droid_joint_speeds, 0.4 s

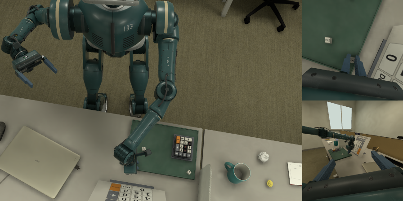R joints -44 27 57 141 -54 60 -72, 284 -285 1016, 68 73 -7, 72 -65 25, 110. L joints 77 2 -90 39 -111 90 129, 597 112 783, 0 28 -96, 100 0 0, 14. Torso joints 334. Base. Camera 889 55 2117, -42 9 -90, 2 100 9

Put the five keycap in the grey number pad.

[0.00, 0.00, 0.00, 0.00, 0.00, 0.00, 0.00, 0.00, 0.14, 0.28, -0.01, 0.55, 0.01, 0.07, -0.31, 0.92, 0.000, 0.000, 0.000, 0.000]
